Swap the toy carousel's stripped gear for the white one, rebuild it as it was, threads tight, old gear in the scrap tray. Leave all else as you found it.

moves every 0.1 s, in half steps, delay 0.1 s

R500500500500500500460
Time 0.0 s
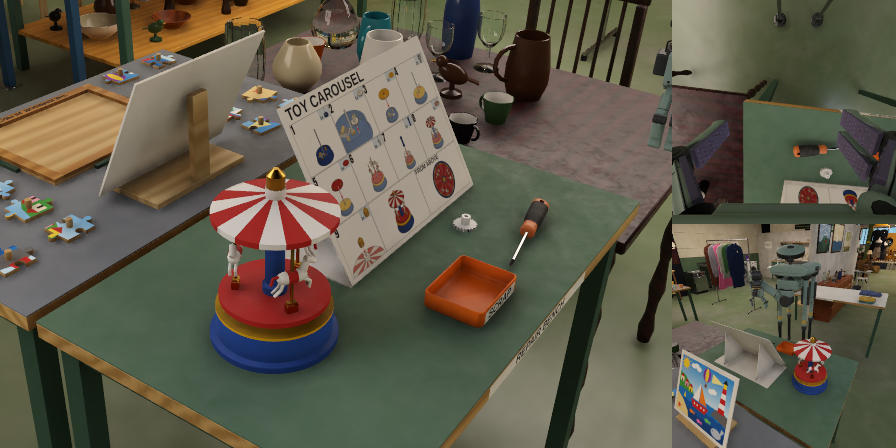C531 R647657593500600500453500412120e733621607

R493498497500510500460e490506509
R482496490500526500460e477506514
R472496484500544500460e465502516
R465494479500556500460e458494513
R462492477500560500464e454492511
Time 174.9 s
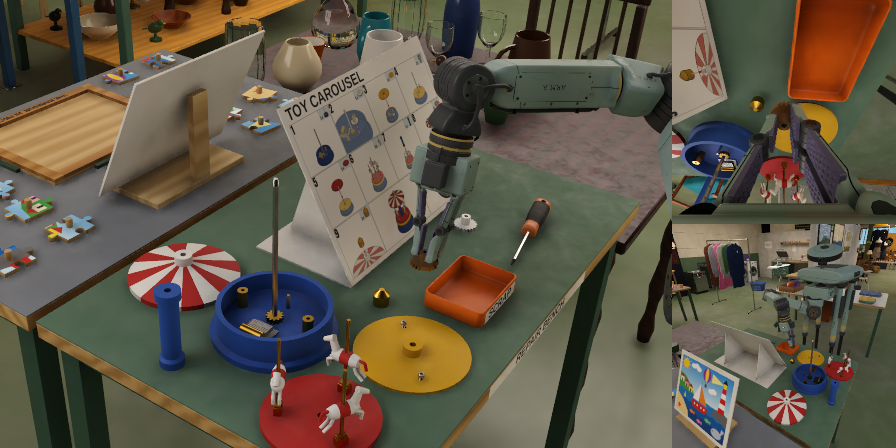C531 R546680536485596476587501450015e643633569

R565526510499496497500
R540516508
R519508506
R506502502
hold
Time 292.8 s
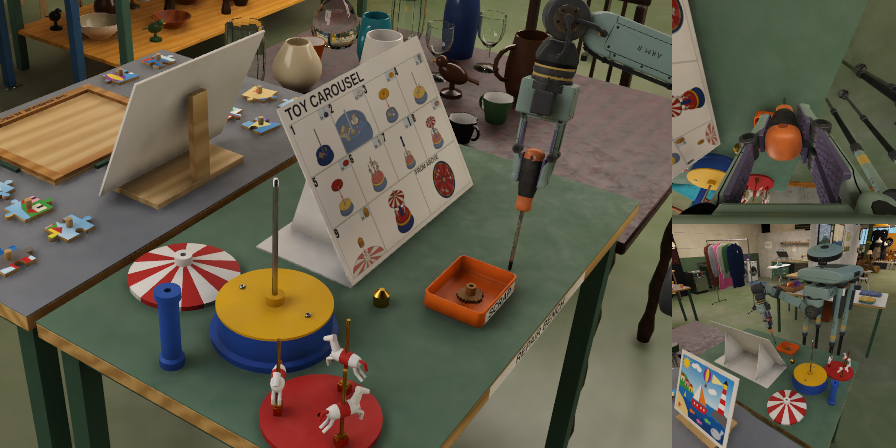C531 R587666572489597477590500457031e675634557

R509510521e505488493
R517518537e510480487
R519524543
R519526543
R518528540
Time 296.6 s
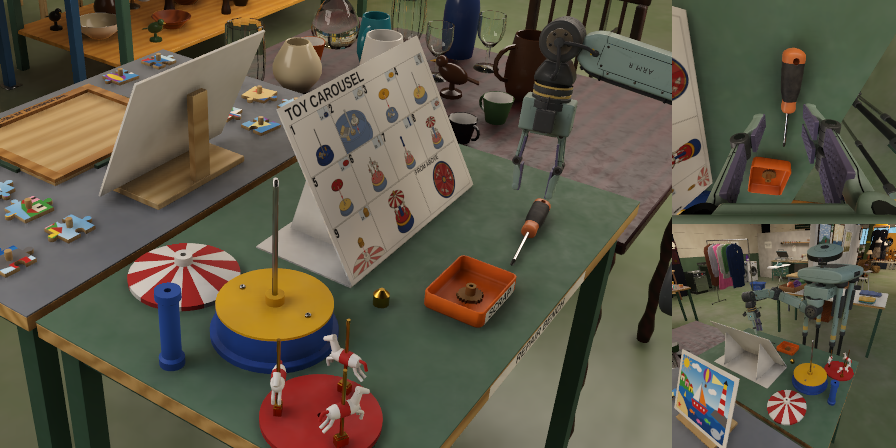C531 R593681590494599484594500465045e676637558

R443482398519476495500
R444490396519474497500
R447494395519474497500
R449498394518474499500e451468512
R450502392518472499500e437488526
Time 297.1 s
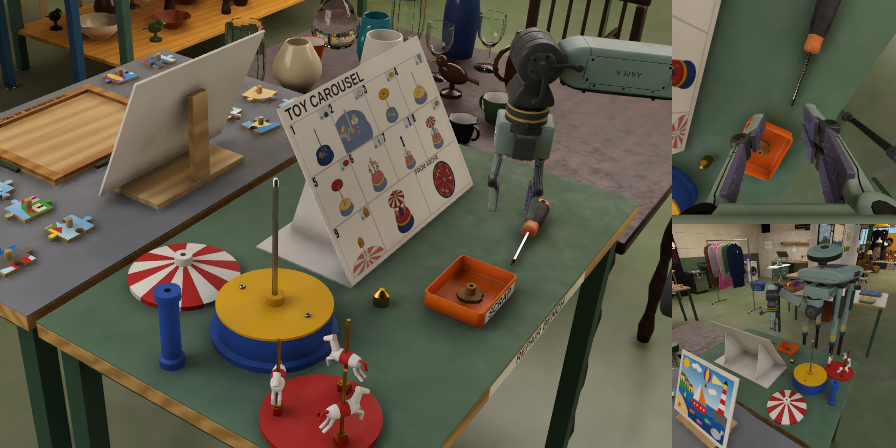C531 R578676562500600504599500487045e668625558

R451506390517470501500e421498532
R451508390517470501500e409490527
R452508393518470503500e393494527
R452510388520466504500e375490519
R452512393519466506500e362492509
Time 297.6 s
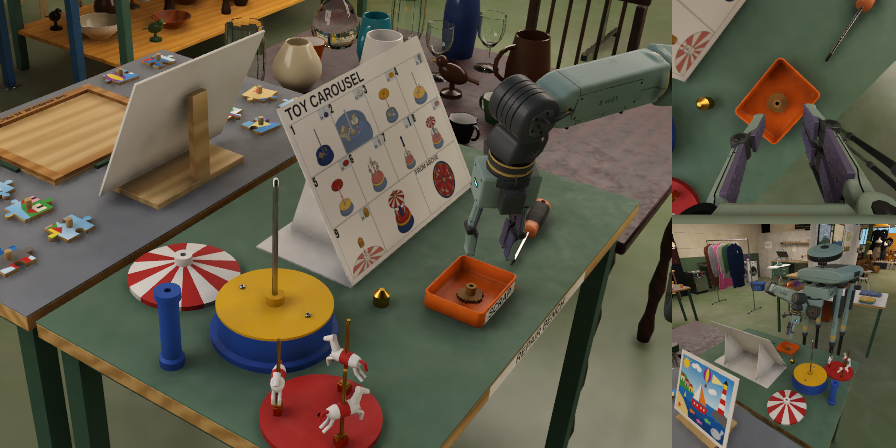C531 R565677532497597522599500515045e644621565

R452514393518466508500e347500498
R451516390520464509500e337494479
R449518394523462512500e336490457
R445518394524460515500e341488435
R441516397525458517500e349496421
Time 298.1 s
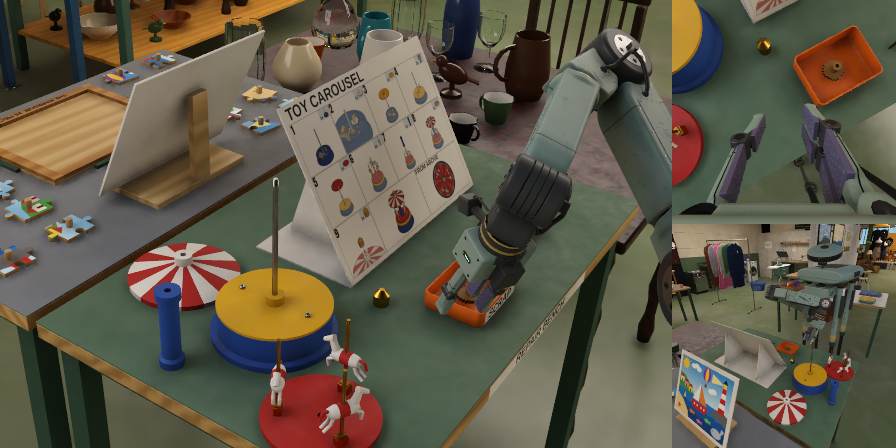C531 R550682499477589540586500551045e593617556

R436516404527456522500e363502412
R431518417526458526500e397492411
R426520438524462530500e424498427
R428520461521468528500e442524456
R442520484514478519500e466530483
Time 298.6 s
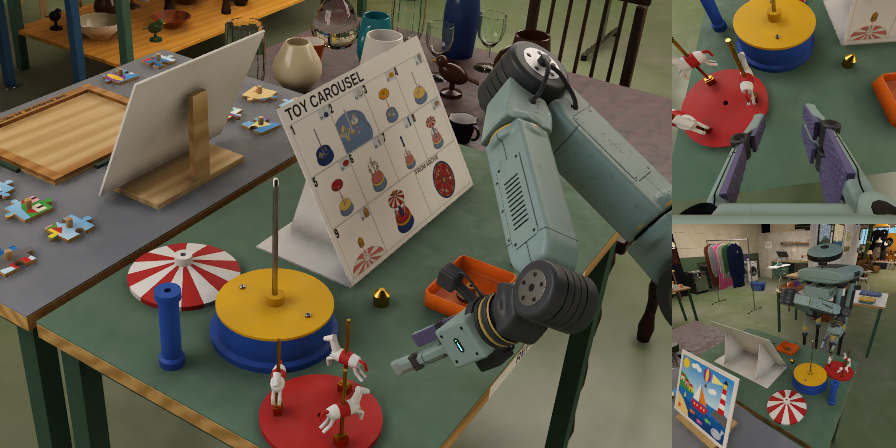C531 R533686478446570545564500577045e568616537

R456522501506488511500
R477512508502494505500
hold
hold
hold
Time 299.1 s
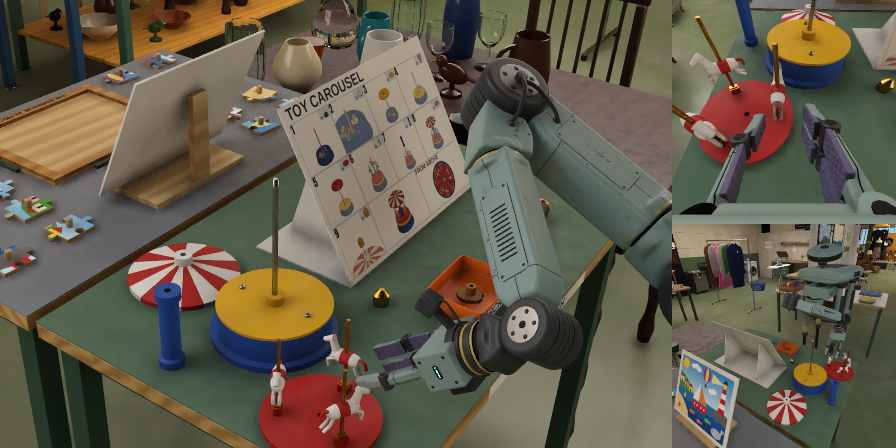C531 R524690477434561543555500584045e564621535

R499502502
hold
R493508506500502500500
R479518515
R470526520
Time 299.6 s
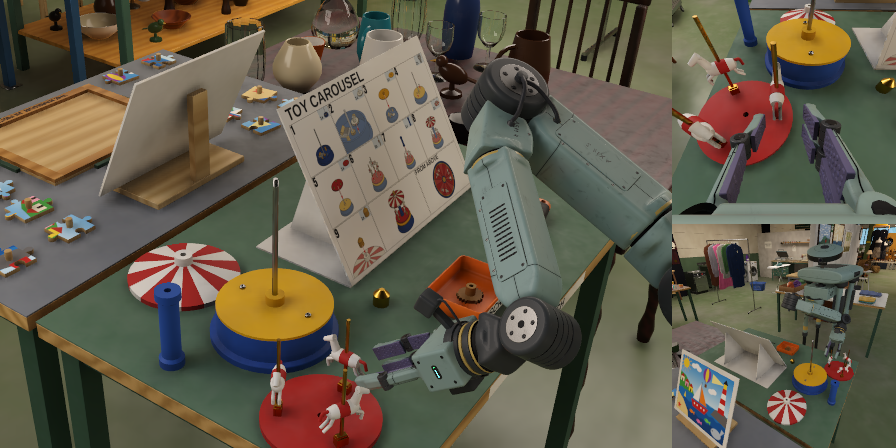C531 R523691477434562544555500583045e564621535

R469530522
R474526520
R479518515
R486512507
R497506503
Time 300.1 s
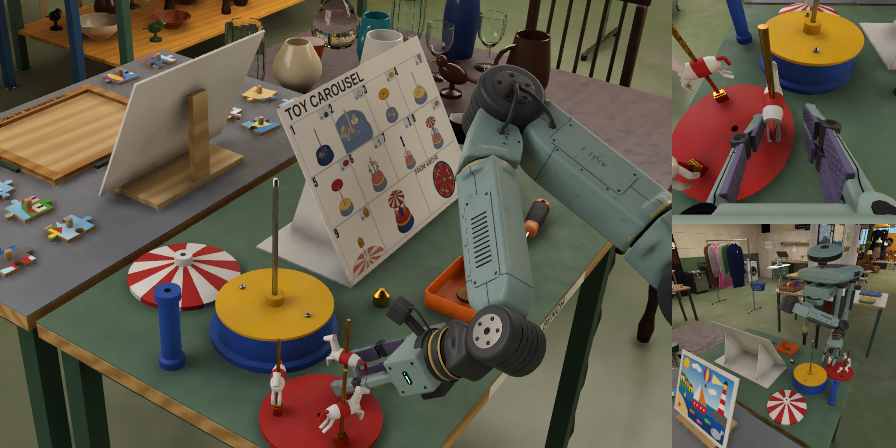C531 R516698483434562544556500583045e564625539

hold
hold
R500500500500500500478
hold
hold
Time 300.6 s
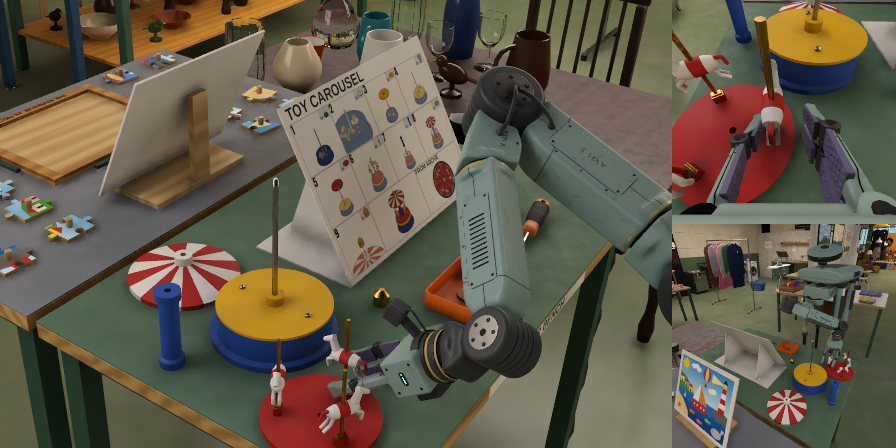C531 R515698483434562544556500583043e564625539

hold
hold
hold
R500500500500500500492
hold
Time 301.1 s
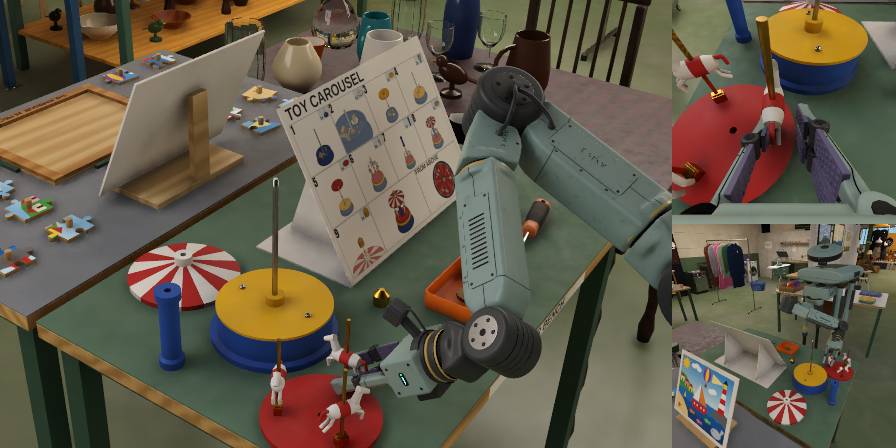C531 R515698483434562544555500583028e564625539

hold
hold
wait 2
R500480500
R500458500
R502436501e520494519
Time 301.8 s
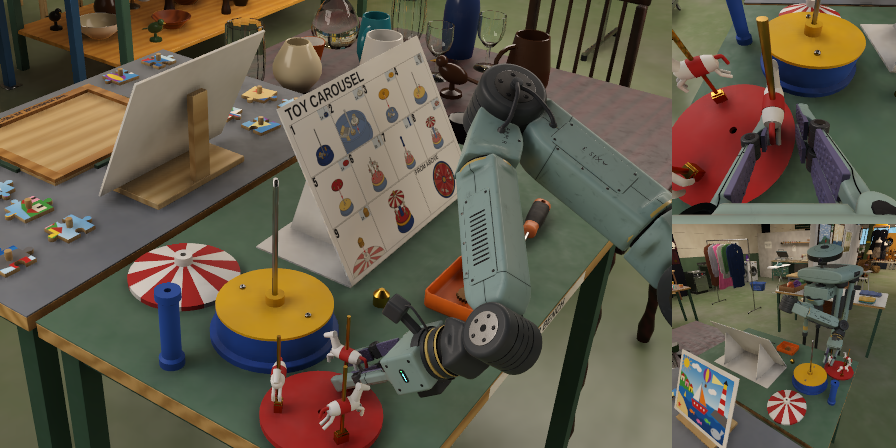C531 R515696483434562544555500583028e565624539

R500422504e524498525
R499404508e536480522
R499392513
R499386517
R495390522
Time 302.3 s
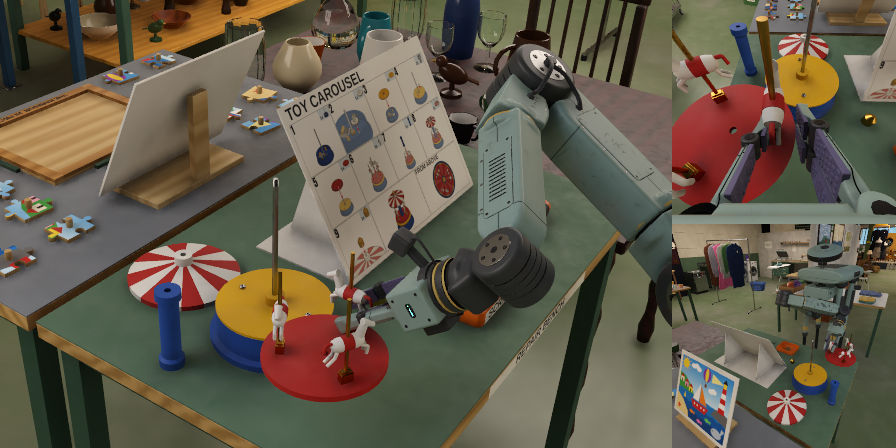C531 R515671485435562543555500583028e574619545

R492390529
R490390535
R484396543
R480402552
R474412563
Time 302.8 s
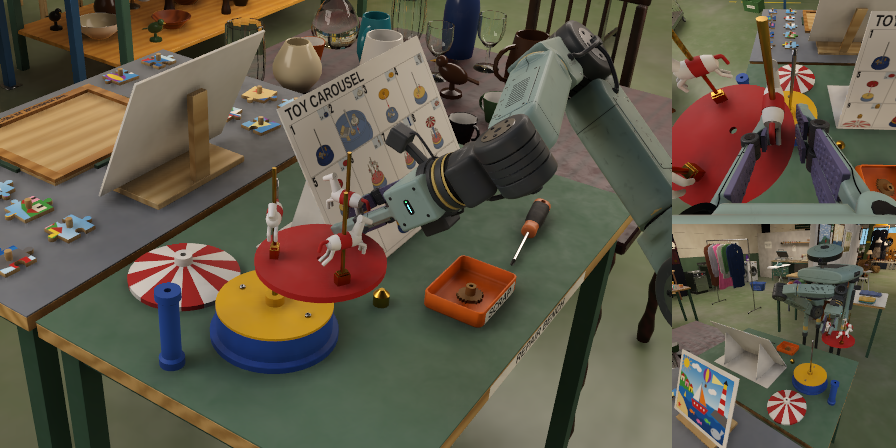C531 R512641495435562543555500583028e587612550

R469426574e530508521
R462448584
R458472589
R462496586
R464516580
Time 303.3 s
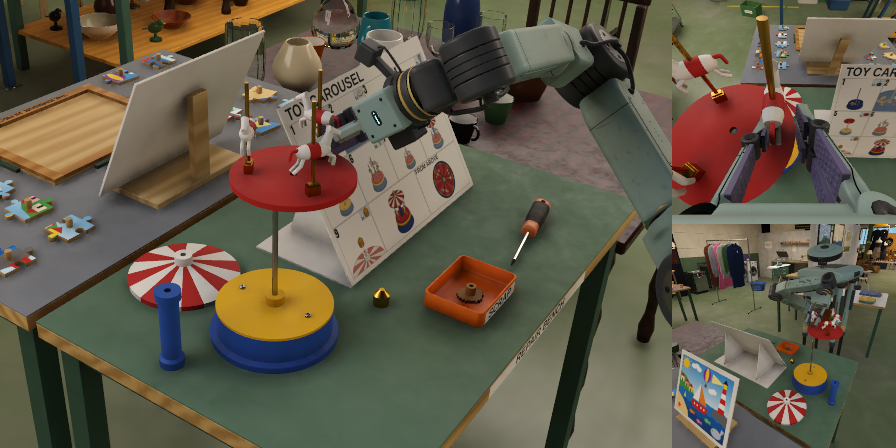C531 R503627516435562543555500583028e596614556

R473526558
R485526535500500500500
R493516517
hold
hold
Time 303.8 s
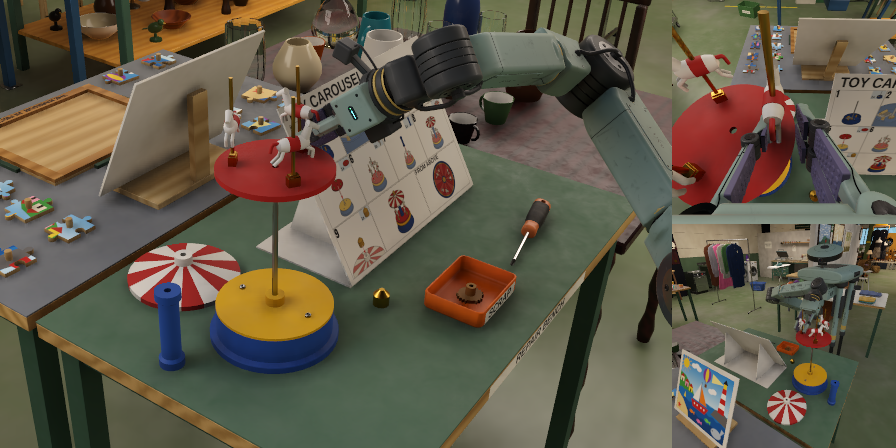C531 R497632528435562544555500583028e600621561

hold
hold
hold
R501504498499500502500
R503508499
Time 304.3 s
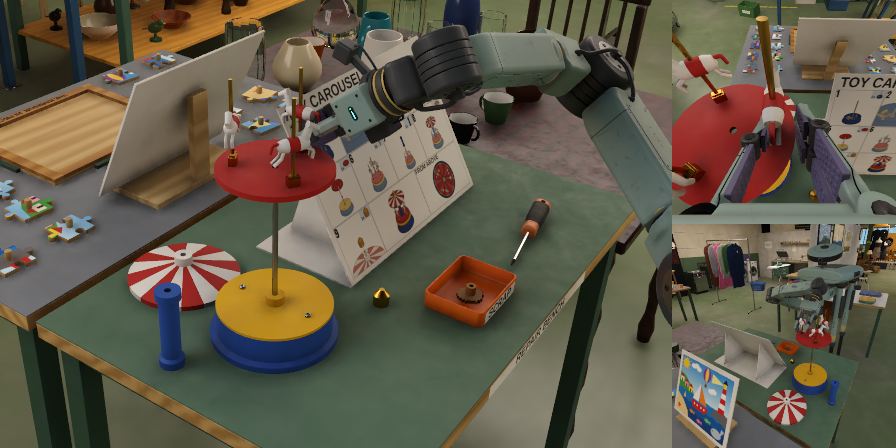C531 R498632528435562544555500583028e600621561

R503510499
R500510500
R500510500
R500510500
R500510500
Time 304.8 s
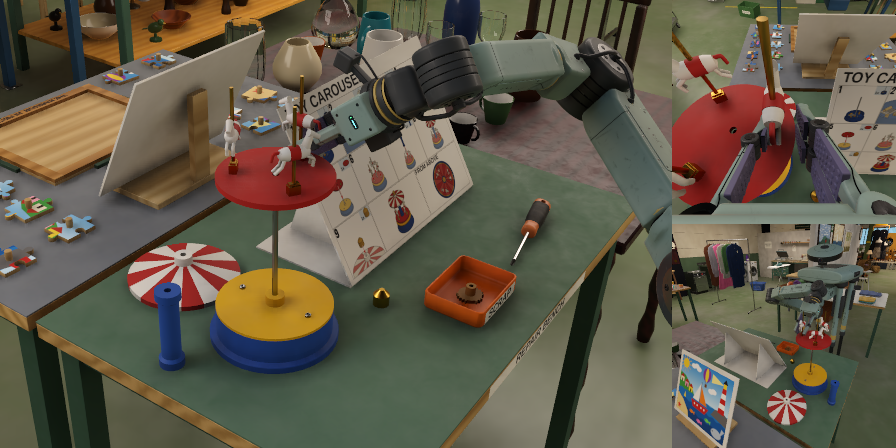C531 R498635528434562544556500583028e600622562

R500510500
hold
hold
R501500498
hold
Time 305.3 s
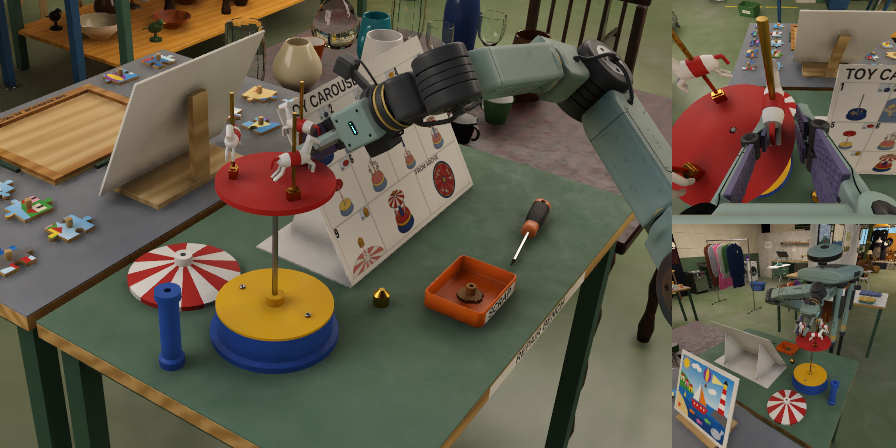C531 R498637528434562544555500583028e600623562

R500502500
R500516500
R500534500
R500552500
R500562500
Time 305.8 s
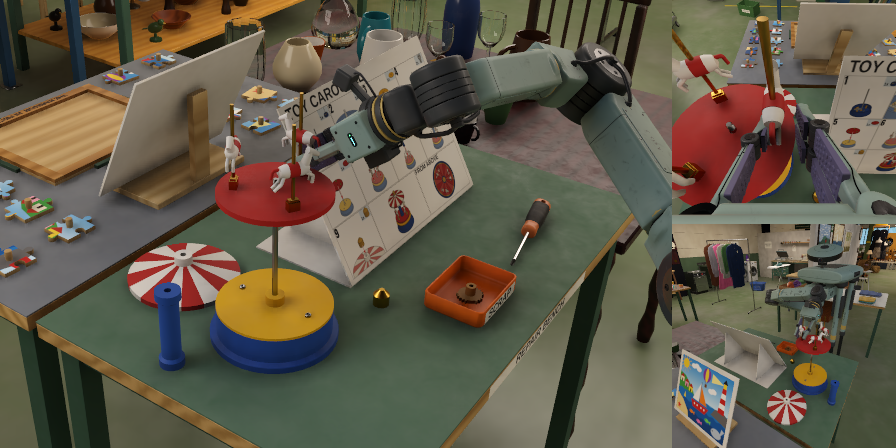C531 R498642528434561544556500583028e600624563

R500576500
R500584500e496546516
R502592501e495548513
R501590498
R501582498
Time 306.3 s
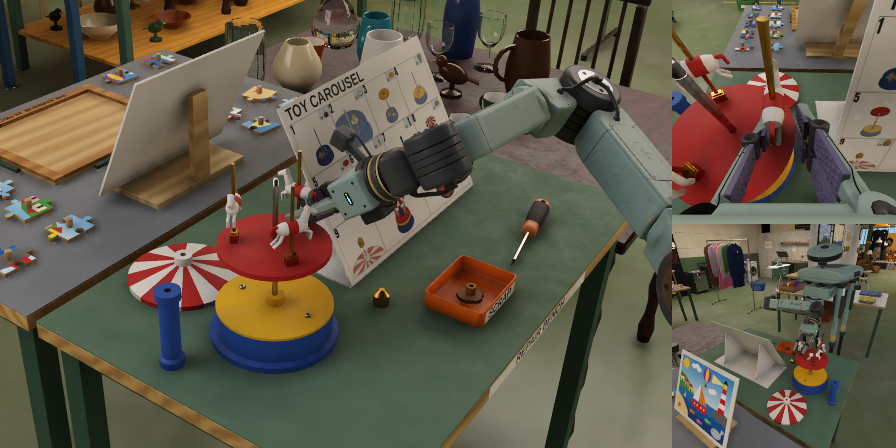C531 R498664528435561544556500583028e600634566

R501568498
R500552500
R500534500
R503524499
R501516498
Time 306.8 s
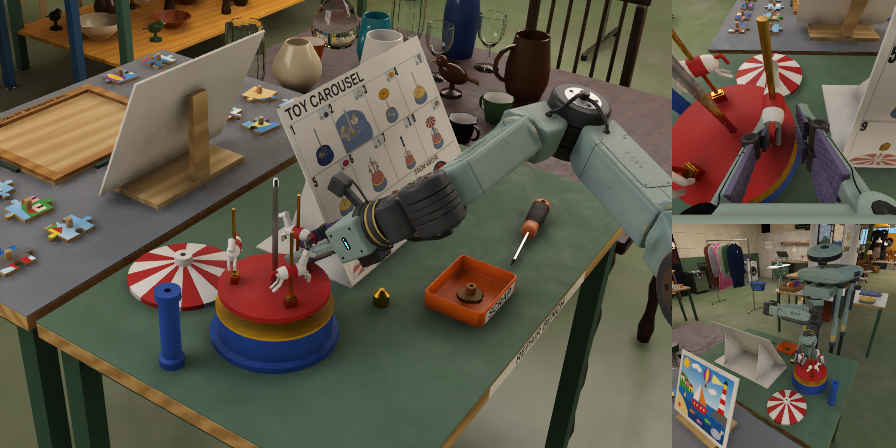C531 R498680528434562544555500583028e599642568

R500508500
hold
hold
R500500500500500500517
hold
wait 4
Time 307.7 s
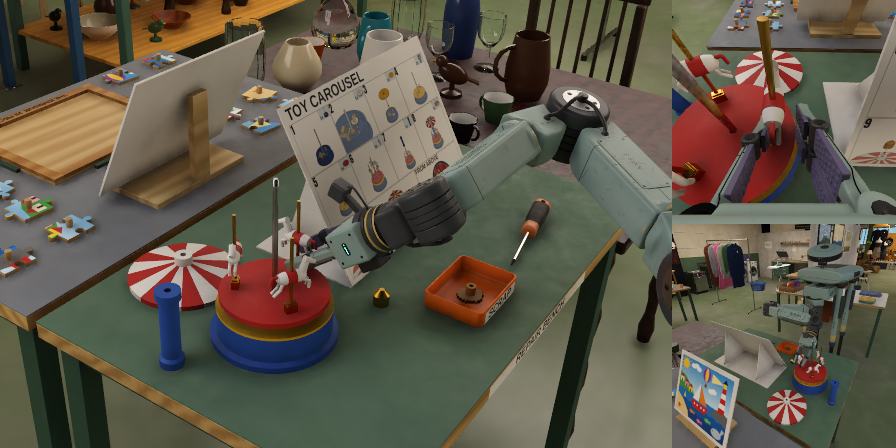C531 R498681528434562544555500583028e598643568

hold
hold
hold
hold
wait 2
R515488491
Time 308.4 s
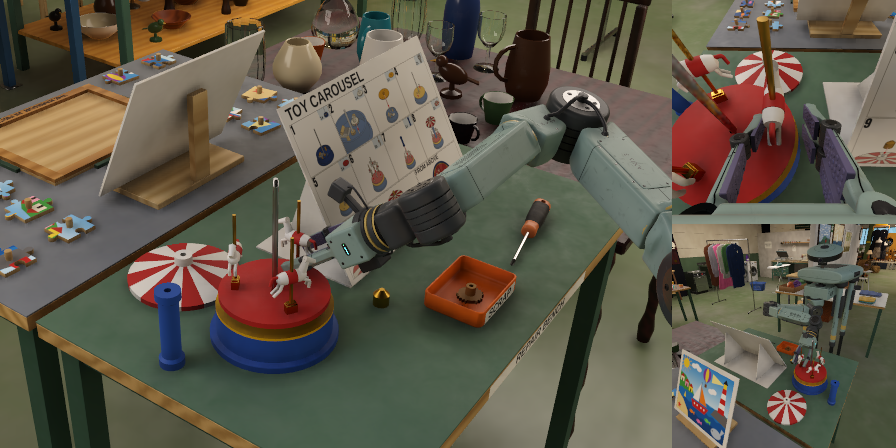C531 R498681528434562544555500583045e598643568

R527474481
R535466478
R536464476500500500507
R541458476
R543444475499500497500
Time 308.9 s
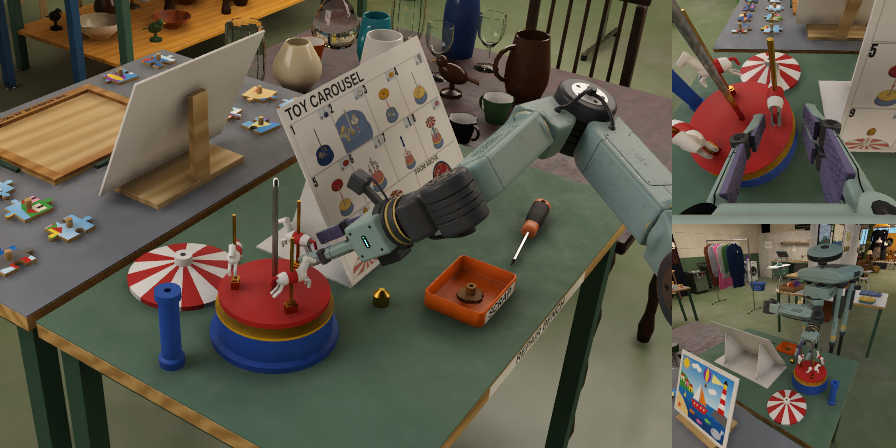C531 R505675523434561544555500583045e600640568

R535428474498502495500
R521420470496502494500
R497418460493504491500
R473426450492504488500
R447438441491504485500
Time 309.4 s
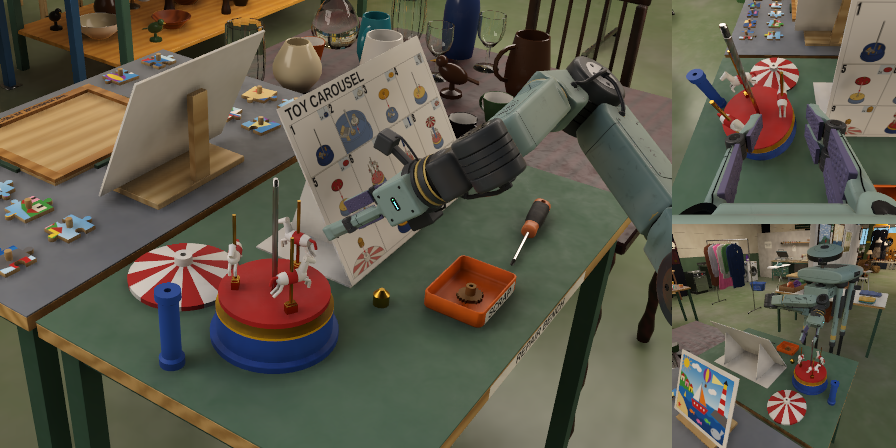C531 R512655515438566542557500582052e598629564

R429450436489504485500
R418468433489504485500
R409484438489504485500
R400500443488504486500
R398516453488504488500
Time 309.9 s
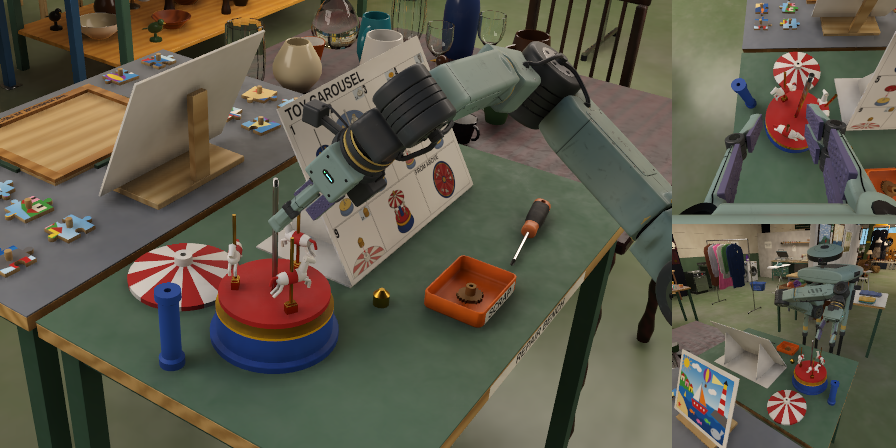C531 R492644498451579537560500580052e575618545

R399536466489502489500
R400550480489502489500
R411564495492502492500
R424572509493502495500
R447564517496500498500
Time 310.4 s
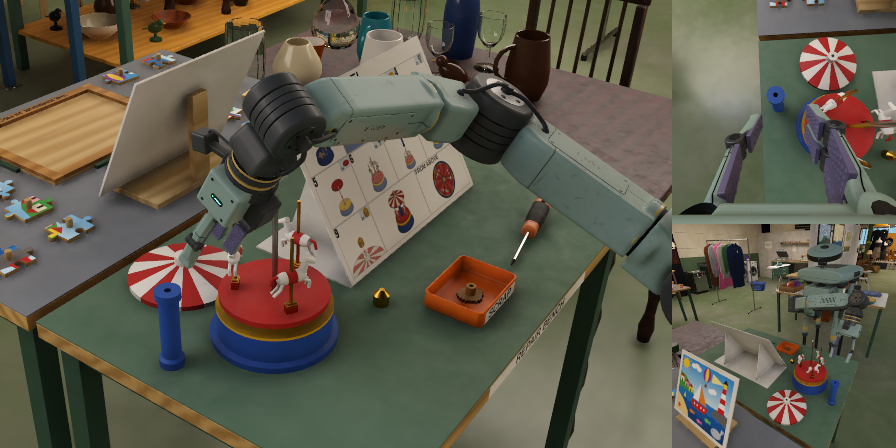C531 R466654489462587531563500578052e556624526

R470548515
R487526510
hold
R499502502500500500500
hold
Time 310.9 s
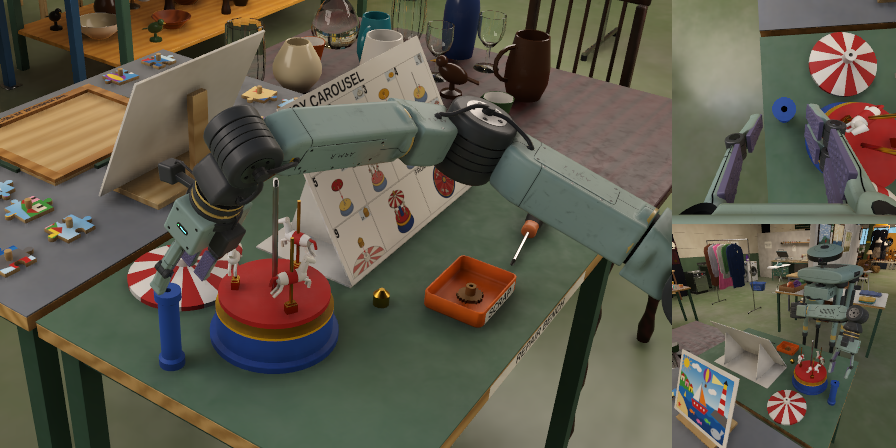C531 R458664492463588529563500578052e553630525

hold
R493516506
R486530512
R484538513
R486534512
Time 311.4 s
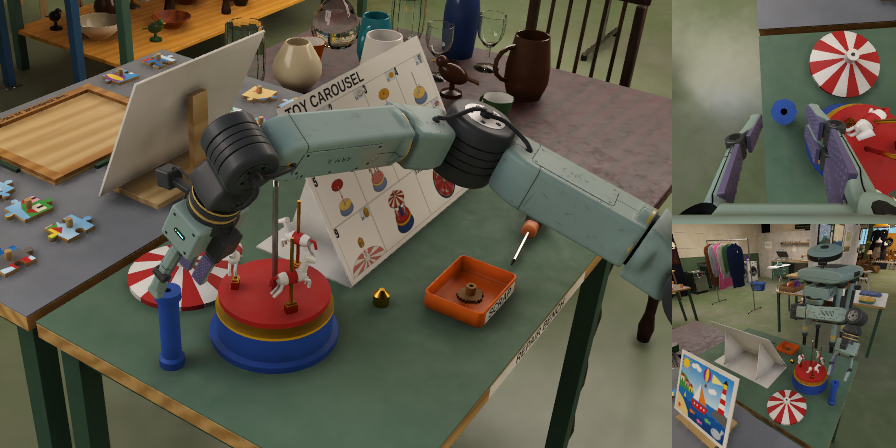C531 R457667493464588529563500578052e552632525

R489528511
R492520508
R494512504
hold
hold
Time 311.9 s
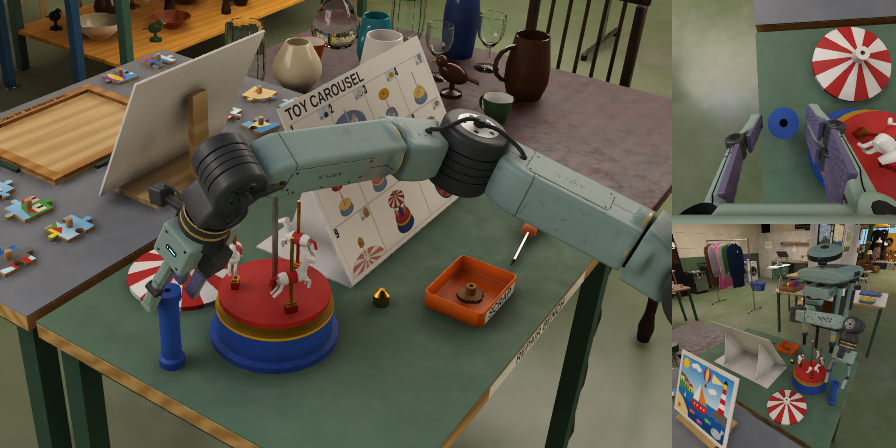C531 R454674496464588529563500578052e551635526

R501498498500500500476
hold
R500500500
hold
hold
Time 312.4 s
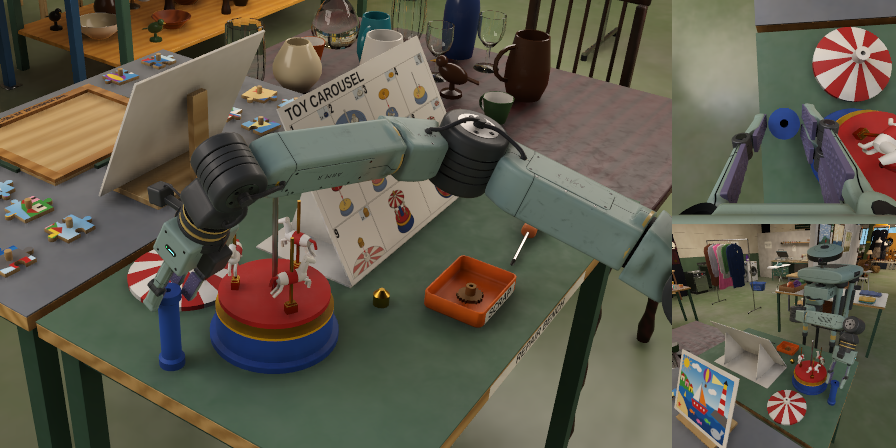C531 R454674496464588529563500578038e551635525

hold
hold
hold
R500500500500500500490
hold
hold
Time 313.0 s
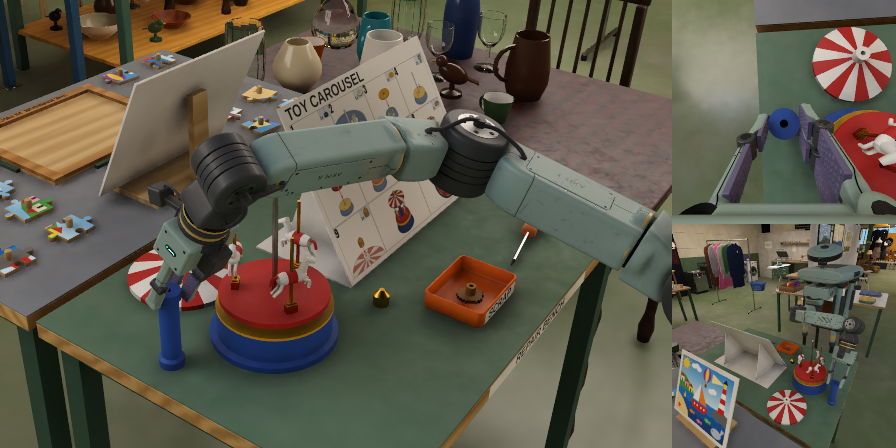C531 R454674496464588529563500578035e551635525

hold
hold
R500480500
R500458500
R503436499500498500500e501476487
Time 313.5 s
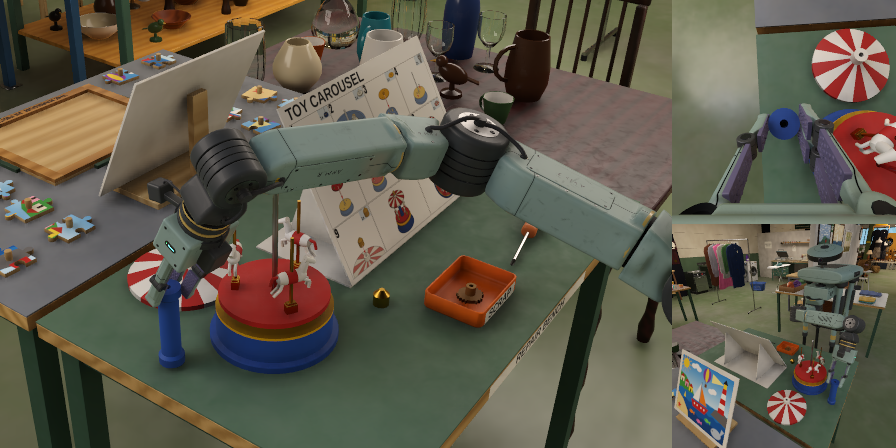C531 R454671496464588529563500578035e551635525

R506422502e504470486
R510404507502494501500e509458489
R518394510502492501500
R525388513500490500500
R529392514500486500500
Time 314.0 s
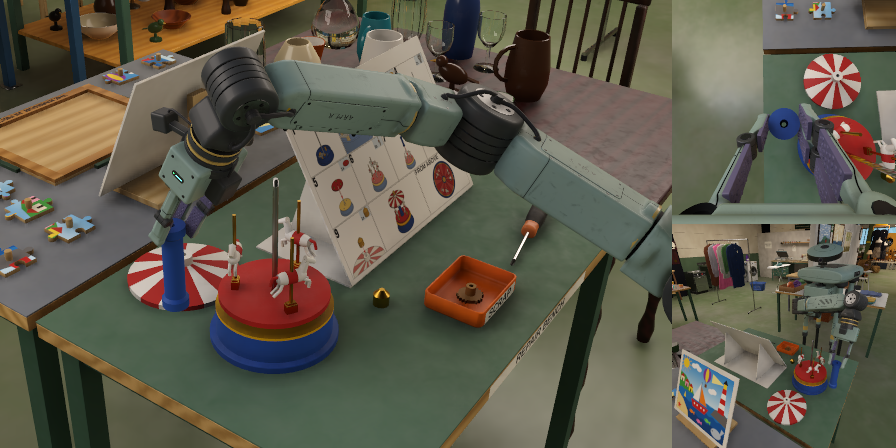C531 R457646497462588528559500581035e553625522

R535394519500484500500
R542394524500482500500
R550402530500480500500
R556410532500476500500
R563418535501474498500
